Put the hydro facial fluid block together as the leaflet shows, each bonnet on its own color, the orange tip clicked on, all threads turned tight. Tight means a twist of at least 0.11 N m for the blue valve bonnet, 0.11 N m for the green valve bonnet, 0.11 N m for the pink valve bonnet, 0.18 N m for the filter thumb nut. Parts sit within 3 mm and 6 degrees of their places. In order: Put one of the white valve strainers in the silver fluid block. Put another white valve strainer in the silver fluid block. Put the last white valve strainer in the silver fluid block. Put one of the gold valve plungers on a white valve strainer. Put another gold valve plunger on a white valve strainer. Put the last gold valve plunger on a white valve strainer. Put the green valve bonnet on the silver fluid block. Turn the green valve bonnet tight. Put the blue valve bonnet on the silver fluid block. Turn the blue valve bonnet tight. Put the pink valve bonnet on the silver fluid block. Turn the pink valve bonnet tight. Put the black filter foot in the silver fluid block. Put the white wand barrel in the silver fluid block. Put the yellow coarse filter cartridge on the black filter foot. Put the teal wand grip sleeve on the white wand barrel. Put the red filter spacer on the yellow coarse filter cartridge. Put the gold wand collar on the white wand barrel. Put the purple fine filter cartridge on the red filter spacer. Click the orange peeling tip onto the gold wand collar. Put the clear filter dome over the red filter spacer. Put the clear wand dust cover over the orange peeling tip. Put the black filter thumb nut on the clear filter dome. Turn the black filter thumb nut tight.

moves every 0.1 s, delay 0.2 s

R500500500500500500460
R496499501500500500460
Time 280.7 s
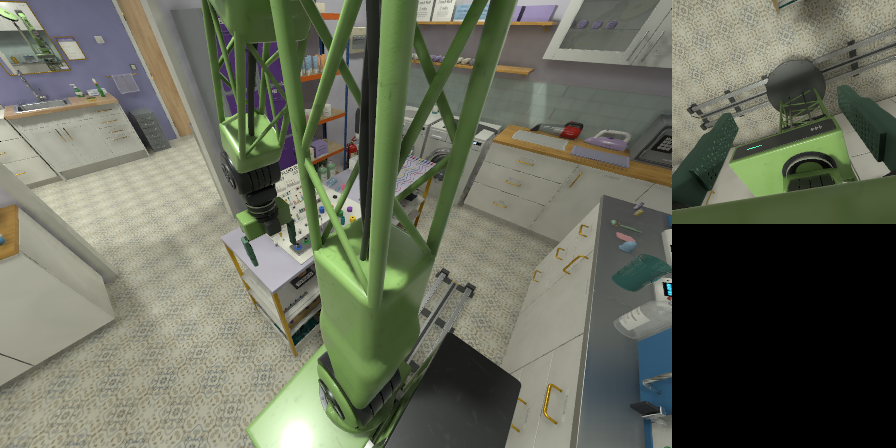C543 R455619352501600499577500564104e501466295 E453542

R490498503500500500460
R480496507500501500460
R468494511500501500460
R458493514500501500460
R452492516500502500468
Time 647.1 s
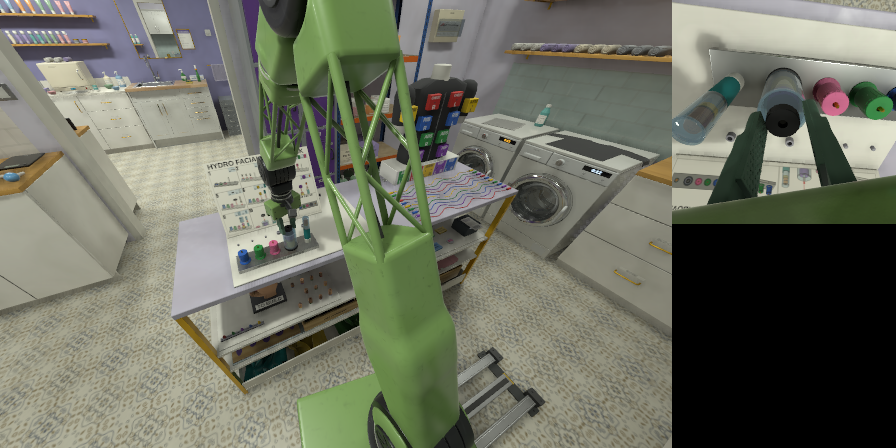C540 R453639404500600500431500428036e492487341 E484540

R500500500500465500500
R500500500500461500500
R500500500500461500500
R500500500500460500500
R500500500500460500500
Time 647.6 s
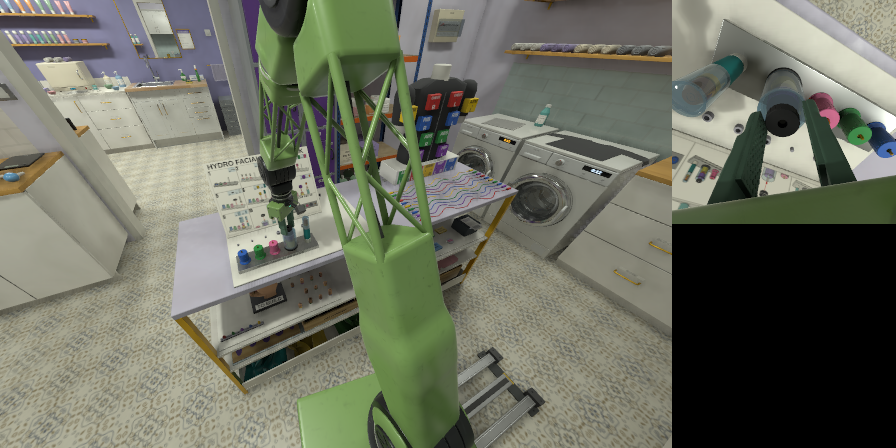C540 R453639404500600500469500405036e492487341 E484540

R500500500500461500500
R500500500500461500500
R499500500500460500500
R499500500500460500500
R500500500500461499500
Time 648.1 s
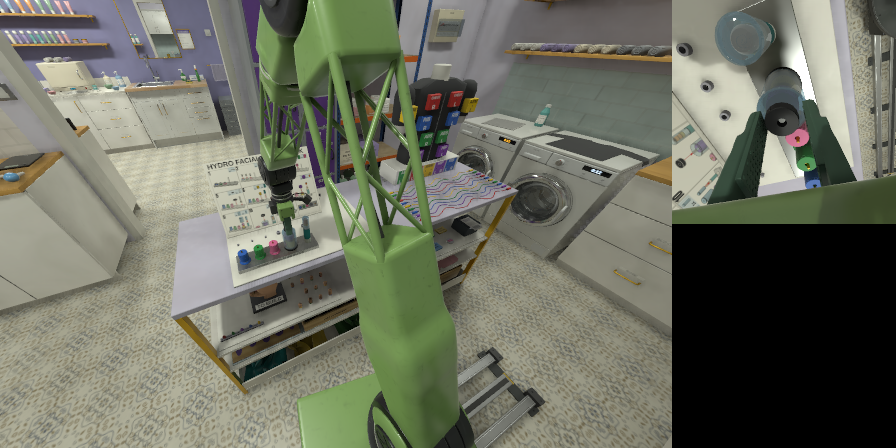C540 R453639404500600500544500410036e492487341 E484540

R501500500500461499500
R500501500500460500500
R500500500500460500500
R500500500500461500500
R500500500500461500500
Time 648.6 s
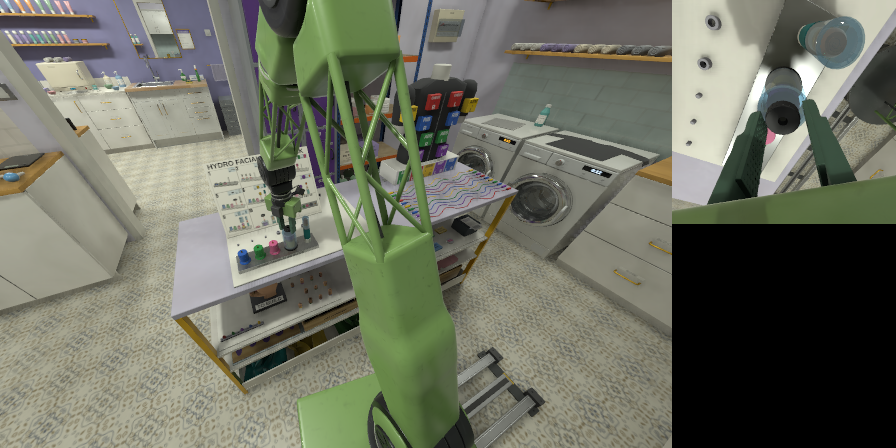C540 R453639404500600500594500466036e492487341 E484540

R500500500500460500500
R500500500500460500500
R500500500500461500500
R500500500500461500500
R500500500500460500500
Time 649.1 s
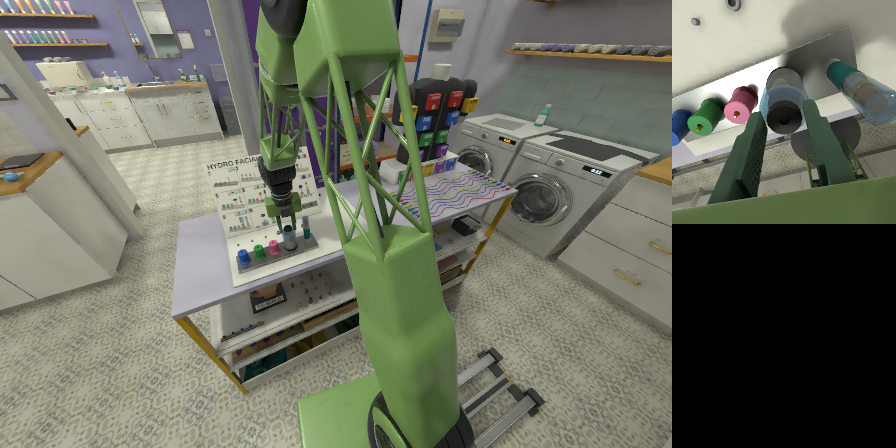C540 R453639404500600500591500540036e492487341 E484540

R500500500500460500500
R500500500501461500500
R500500500501461500500
R500500500500460499500
R500500500500460499500
